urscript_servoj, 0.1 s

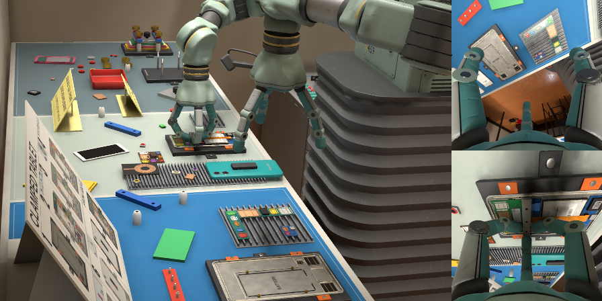R joints 74 46 -90 111 -128 91 70, 452 -189 21, 1 14 -99, -85 52 7, 19, tips 0 -17 133, 15 9 132, -15 9 132. L joints 113 55 -102 121 -110 109 -61, 409 262 221, 0 0 -100, 0 -100 0, 142, tips 0 82 147, 71 -41 147, -71 -41 147. Torso joints 365. Base. Camera 786 1410 696, -23 -89 -39, -97 22 6
servoj([1.2947, 0.8087, -1.5630, 1.9315, -2.2342, 1.5832, 1.2158]) # right
rq_move(222) # right
set_thumb([0.000, -0.017, 0.133]) # right
set_index([0.015, 0.009, 0.132]) # right
set_middle([-0.015, 0.009, 0.132]) # right
servoj([1.9697, 0.9610, -1.7786, 2.1075, -1.9262, 1.8975, -1.0582]) # left
rq_move(0) # left
set_thumb([0.000, 0.082, 0.147]) # left
set_index([0.071, -0.041, 0.147]) # left
set_middle([-0.071, -0.041, 0.147]) # left
set_torso([0.365])
set_base([0.000, 0.000, 0.0000])

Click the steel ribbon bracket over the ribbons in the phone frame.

rq_move(232) # right
set_thumb([0.000, -0.012, 0.133]) # right
set_index([0.011, 0.007, 0.133]) # right
set_middle([-0.011, 0.007, 0.133]) # right
